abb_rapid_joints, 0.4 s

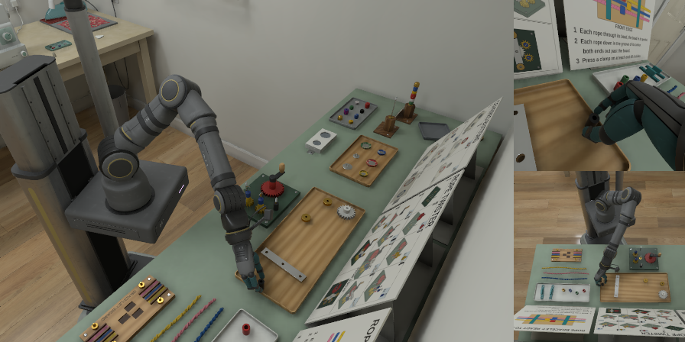R joints -35 45 -64 111 40 14 48, 520 -211 28, 40 4 -91, 10 -100 0, 14, tips 13 21 105, 13 59 106, 6 37 62. Torso joints 428. Base. Camera 629 -724 826, -17 74 -65, 97 23 0
MoveAbsJ [-34.9,44.7,-64.0,111.1,39.6,14.4,48.1], vmax, fine, tool0;
g_MoveTo 14.5;
Set_thumb [12.9,20.6,104.8];
Set_index [12.8,58.6,105.7];
Set_middle [5.7,36.8,62.4];
Set_torso [428.1];
Set_base [0.0,0.0,0.0];

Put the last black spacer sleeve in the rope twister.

MoveAbsJ [-34.9,44.6,-64.0,111.2,39.6,14.4,48.1], vmax, fine, tool0;
g_MoveTo 0.3;
Set_thumb [13.0,29.9,104.9];
Set_index [13.8,47.2,105.8];
Set_middle [5.7,36.8,62.6];
Set_base [0.1,-0.1,0.0];
